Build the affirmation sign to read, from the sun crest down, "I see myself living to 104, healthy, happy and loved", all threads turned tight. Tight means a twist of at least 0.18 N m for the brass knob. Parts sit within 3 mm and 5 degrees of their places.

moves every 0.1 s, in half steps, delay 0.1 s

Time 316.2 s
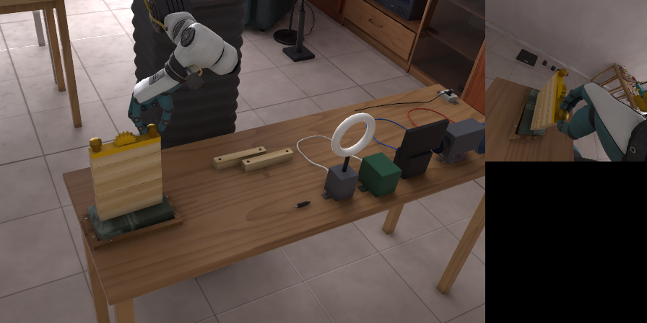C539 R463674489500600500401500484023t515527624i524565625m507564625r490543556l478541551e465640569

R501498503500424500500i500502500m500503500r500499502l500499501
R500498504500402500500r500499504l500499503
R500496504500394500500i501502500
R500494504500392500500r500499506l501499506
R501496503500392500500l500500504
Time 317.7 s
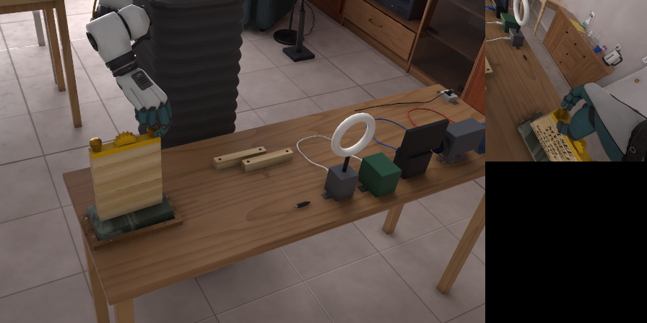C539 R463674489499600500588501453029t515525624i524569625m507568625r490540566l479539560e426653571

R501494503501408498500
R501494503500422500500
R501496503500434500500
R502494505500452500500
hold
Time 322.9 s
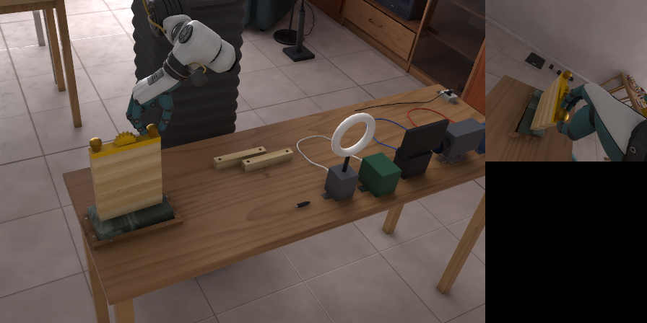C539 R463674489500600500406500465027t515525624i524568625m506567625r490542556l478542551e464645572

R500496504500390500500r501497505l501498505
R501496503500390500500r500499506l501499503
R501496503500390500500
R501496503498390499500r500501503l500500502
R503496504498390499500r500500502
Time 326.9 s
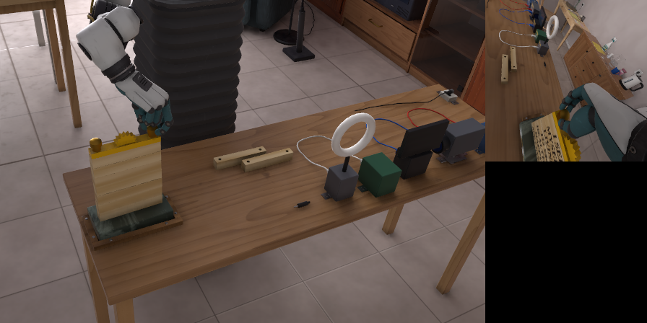C539 R464674489500600500596500471017t513531624i525561625m506564625r490541557l479541552e427649567

R501496503500558500500t508537482i496483493m499481491
R501496503500556500500i496482493r499501499
R501496503500556500500r499501499
R502496501499556502500t508537482i497482492
R502496501499556502500
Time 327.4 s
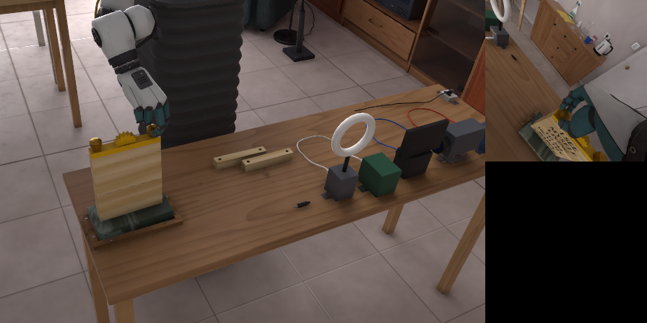C539 R464674489501600500571500429016t513531624i524561625m504564625r490542556l478542551e427657575

R501496503499556502500
R499496502500552500500
R501496503500534500500
hold
R499496502
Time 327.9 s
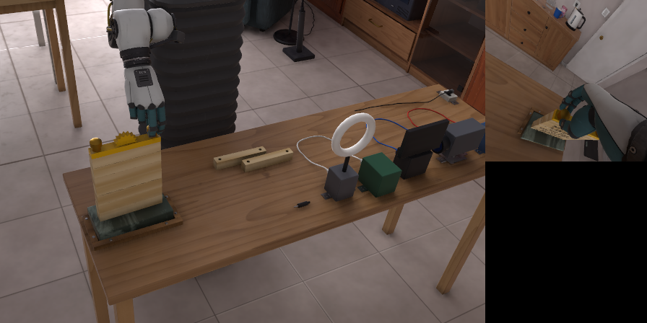C539 R464674489501600500539500408016t511531624i524561625m504564625r490542556l478542551e434661580

hold
hold
R499496502499518502500
R499496502499536502500t511537482i496481492r500501500
R501496503500548500500
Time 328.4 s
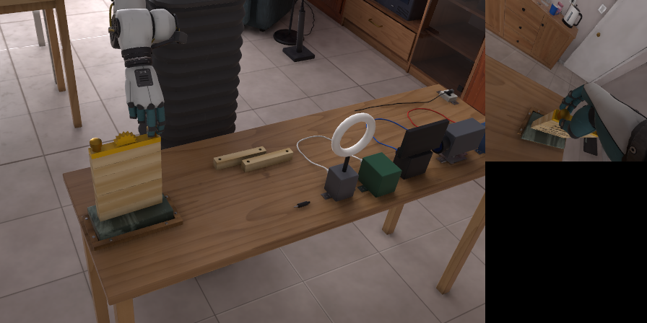C539 R464674489500600500532500405016t512531624i524561625m504563625r490542556l478542551e436662580

R499496502500550500500
R499496502502550501500
R499496502501544503500
R499496502499530502500
R498496504
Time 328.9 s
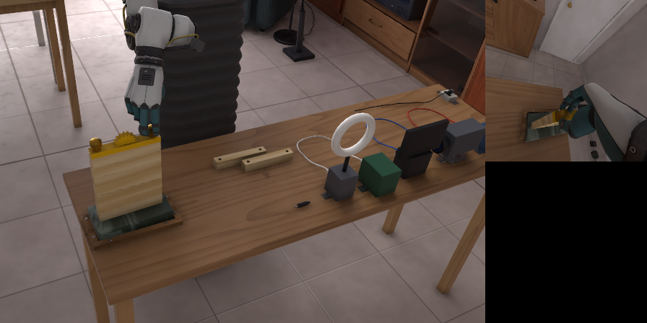C539 R464674489500600500492500400016t512531624i524561625m504563625r490543556l478542551e447662582

hold
hold
R498496504502512501500
R498496504502526501500
R498496504500534500500
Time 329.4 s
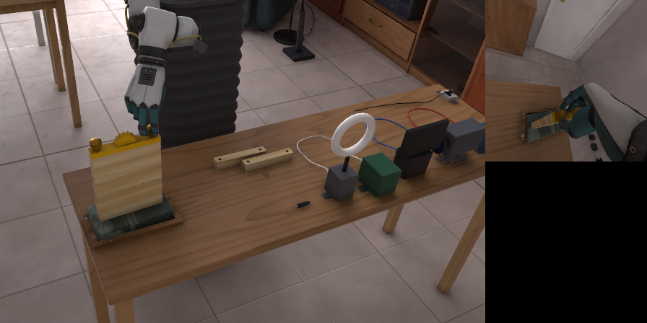C539 R464674489500600500485500401016t512531624i524561625m504563625r490543556l478542551e448662582

R498496504500536500500
R498496504500536500500
R498496504501532503500
R498496504501522503500t513537481i496480491m501481490
hold
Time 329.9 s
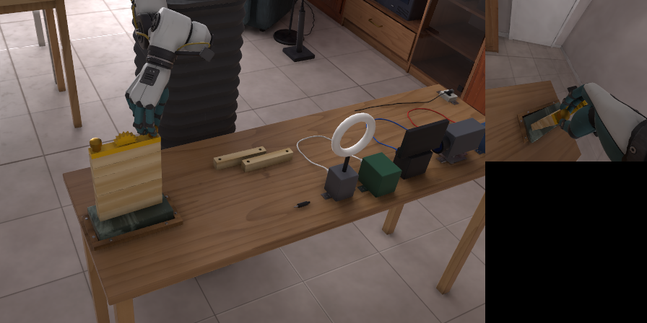C539 R464674489500600500458500409016t511531624i523561625m504563625r490543556l478542551e454659582

hold
hold
R497496505500516500500
R497496505500532500500
R497496505500540500500
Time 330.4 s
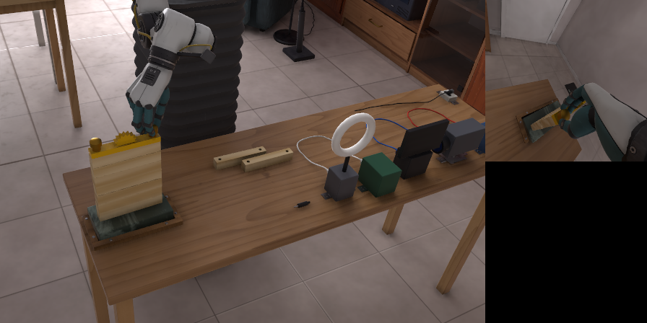C539 R464674489500600500452500412016t512531624i522562625m503563625r490543556l478542551e455659581

R497496505502540501500
R497496505502528501500
hold
hold
hold
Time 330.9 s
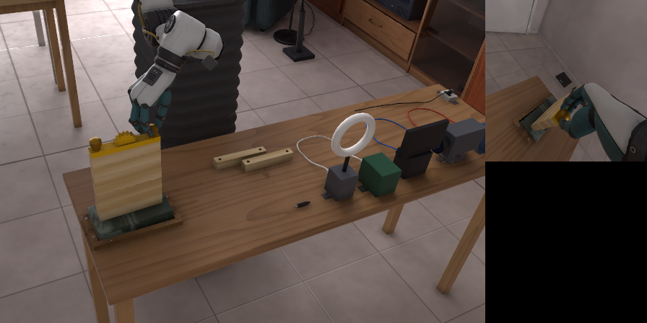C539 R464674489500600500434500425016t511531624i522562625m503563625r490543556l478542551e458655580

R498496504500518500500
R498496504500536500500
R498496504502546501500
R500496504502546501500
R499496506502530501500
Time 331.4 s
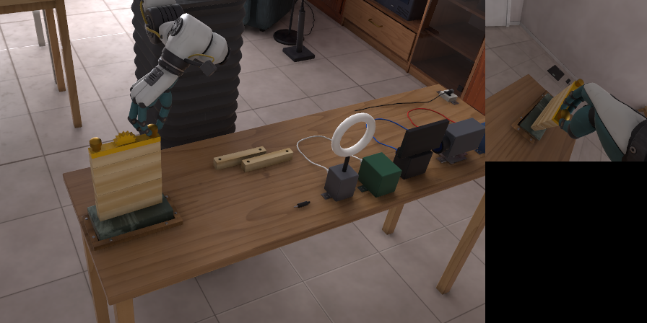C539 R464674489500600500419500441016t512531624i521562625m503563625r490543556l478542551e461652577

hold
hold
hold
hold
hold
R499496506500520500500
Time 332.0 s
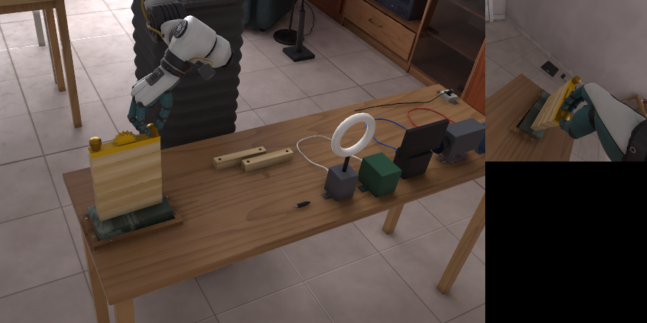C539 R464674489500600500414500448016t511531623i521562625m503563625r490543556l478542551e462650575

R499496506500538500500
R499496506502546501500
R500496504503546499500
R499496506503530499500
hold
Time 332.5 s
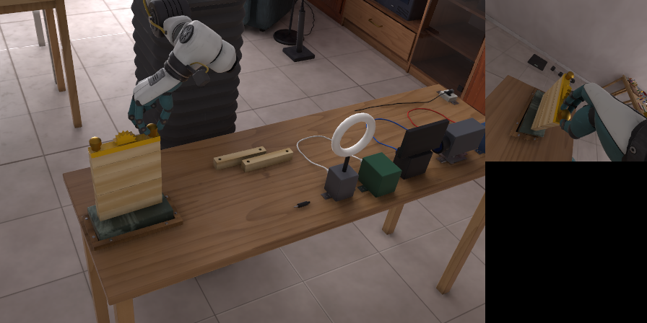C539 R464674488500600499404500472016t510531623i521561625m503564625r490543556l478542551e465643571

Rt517537481i499481492m502480490
R501496507500504500500
R501496507
Ri496480491
hold
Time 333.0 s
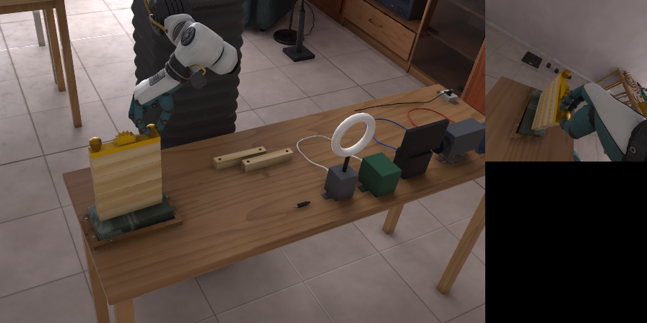C539 R464674488500600499402500478015t511532623i524560625m503563625r490543556l478542551e465642570

Rt509520493i497489496m502489495
R499496506503500499500t501500500i501500500m501500500
R501496507503498499500t501498500i501502500m500502500
R501496507502494501500t501497500i501504500m499504500
R501496507500470500500t501492500i500508500m499509500r500499502l500499501
R501498503501434498500t503492500i500509500m502507500r500500504l500499504
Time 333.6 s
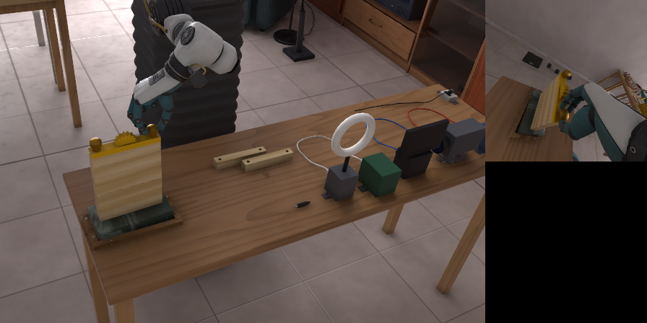C539 R464674489499600500403499474023t511528623i525565625m503566625r490543556l478542551e465642571

R501498503501404498500t503494500i499506500m503503500r500499504l500499503
R501498503500388500500t503499500l501499505
R500496504500384500500t502501501r500497504l500500503
R500496504500382500500m501500501r500498504l500500503
R501496503498380499500r500499504l500500502
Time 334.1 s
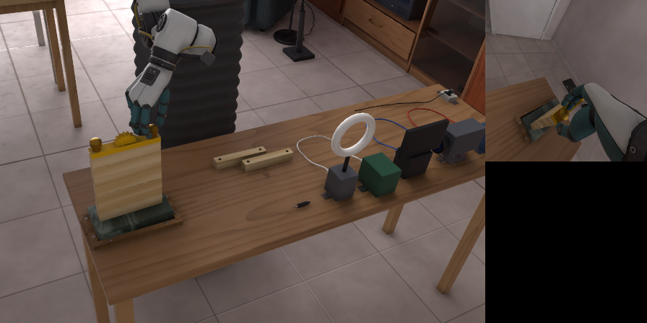C539 R464674489500600501466501406035t515522624i524572625m506571625r490540563l478540557e452660582

R501498503498382499500r500500502
R501496503500380500500r500500502
R501496503500382500500l501500501
R501496503500382500500
R500496504501384498500l501499501
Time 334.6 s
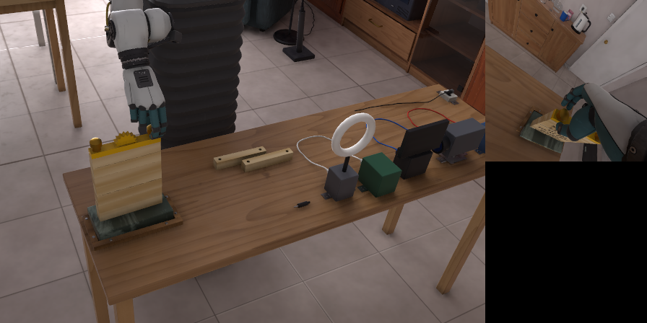C539 R464674489499600500555500416034t515522625i524572625m506572626r490540566l478540559e434661579

R500494504501406498500
R501494503502446496500
R501496503
hold
hold
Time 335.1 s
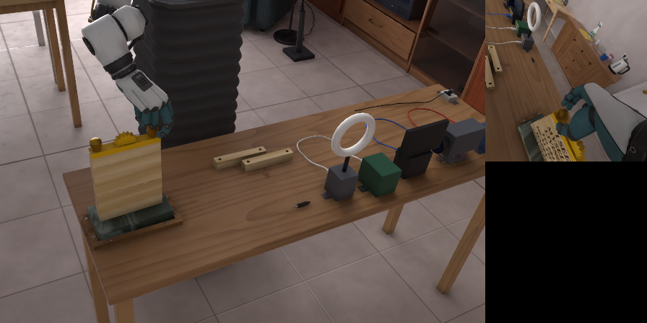C539 R464674489500600500590500456034t515522625i524572625m506572626r490540566l479539560e426652570

R501496503t500505500i500496501m500494500
hold
Rt500505500i500496500m500494500
R503496504499502502500t500505500i500493500m500494500
R503496504t500505500m500494500
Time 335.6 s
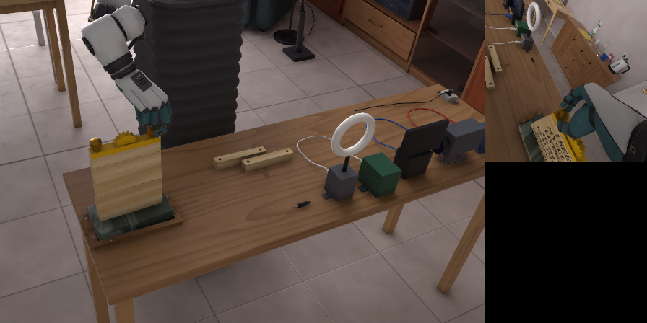C539 R464674489500600500589500455024t515527625i524568626m506565626r490540566l479539560e426652570

R501496503500502500500t500500499i500494500m500499500
Ri500493500m500500499
R501498503500504500500t501510498i499495499m500494498
R501496503500506500500t502525493i498490496m499486495r500500498l500500498
R500496504500510500500t503532489i497486494m499483493r500500497
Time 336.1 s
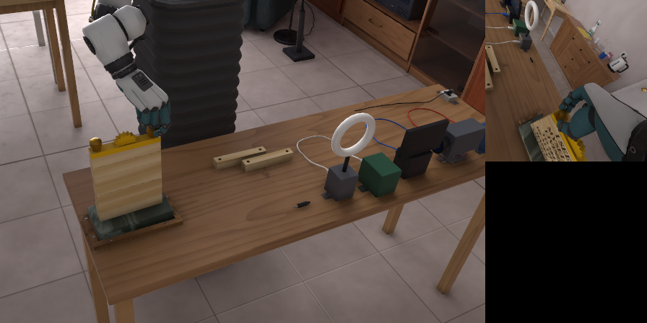C539 R464674489500600500588500453019t515528624i524561626m506563626r490540566l479539560e426653571

R501496503500518500500l501500497
R501496503499528502500t504532487i498485494m499483492r500500497
R501496503497532501500t506535485i497483494m499481491r500500497l501501497
R501496503498534499500t508539482i497482493m499479490
R499496502500536500500t509540481i496482492m500478489r500500497l500500498
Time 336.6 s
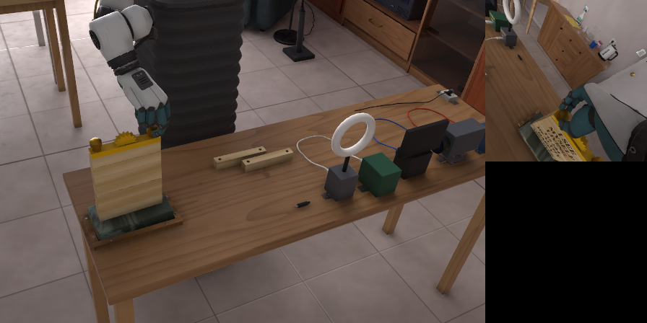C539 R464674489500600500578500437016t511530624i524560625m505563626r490540561l479540555e427656573

R500496500500536500500r500501497l500500498
R500496500500534500500t512540481m498477488l500500498
R501496503500530500500
R500496504499520502500t514540480r500501498l500501498
hold
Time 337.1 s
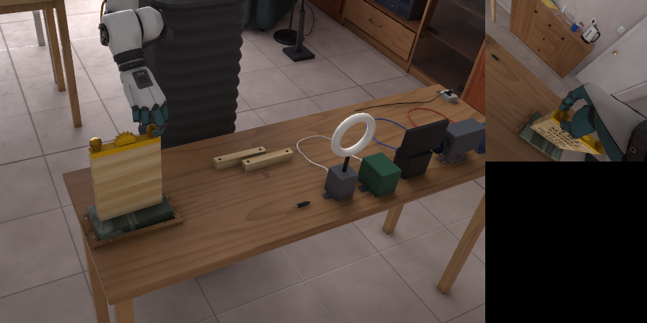C539 R464674489501600500557500418016t508530624i525559625m512563626r490540558l479540553e430659577

Rt517541480m493476487
Rm493475487r499501499l500501499
hold
Rt510522493i498491497m498486495r500501500
R497496501500502500500t501500500i501500500m502499500r501499501l500499500
Rt500498500i500502500m502502500
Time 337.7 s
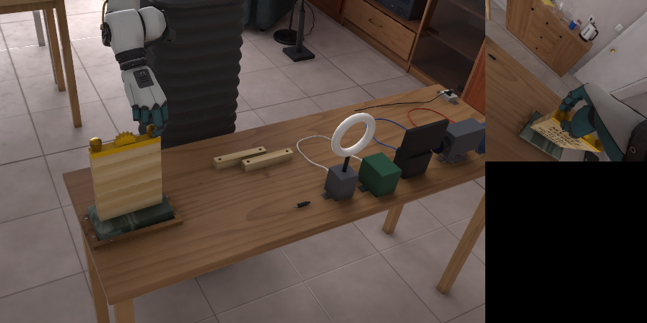C539 R464674489500600500556500417016t508530624i525559625m508564626r490542556l478542551e431660578

R499496502t500496500i500504500m502504500
Rt502491500i500510500m500509499r500500502l501500501
Rt505492500i500511499m498508498r499500504l501499503
Rt505496500i498509500m497503499r499499503l501499506
Rt504500500i498503500r500499506
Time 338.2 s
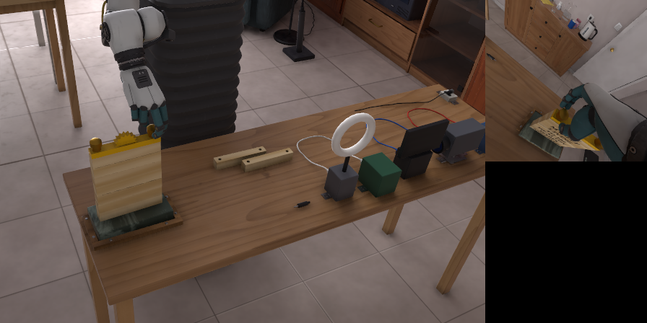C539 R463674489500600500555500417034t510522624i526569625m510573626r491541559l479540552e431660578

Rt503501500m498498500r500500504
Ri500498500r500501503l500499502
Rr500500502l500500502
Rr500500502l500500502
hold
R501494503t500496500i500505500m500504500
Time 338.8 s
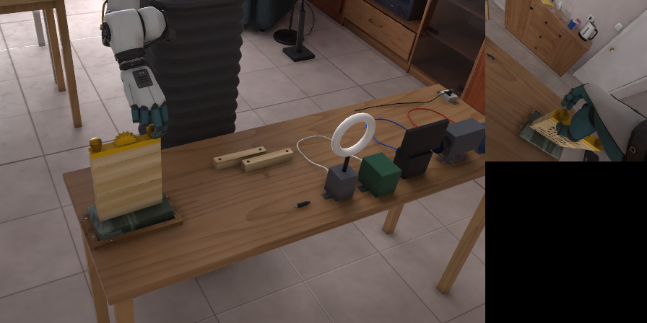C539 R464674489500600500555500417035t515522624i524571625m507572625r490540566l479539559e431660578

R501484503
R499470506m500504500
R498448517495502497500
R495434531490506493500
R489440551483510489500
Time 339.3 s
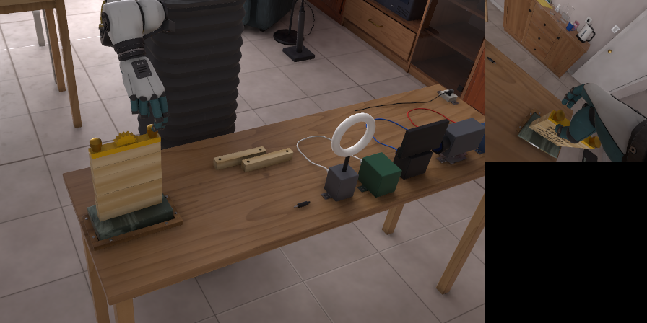C539 R463667491501600498554497416043t515518624i524576625m507576625r490540566l479539559e430659577

R484454566476512485500
R483466577472514484500
R483470577472514485500
R486472576472514485500
R488474575472514485500
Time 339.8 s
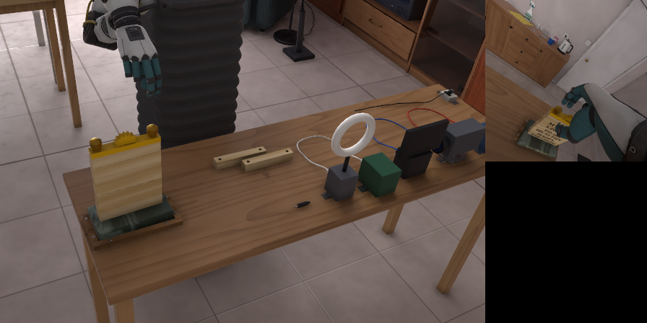C539 R459657506512596475543473414043t515518624i524576625m507576625r490540566l479539559e416667591

R488476571472512488500
R490478562476510490500
R494482546481508493500
R497488532487506495500
R501494516
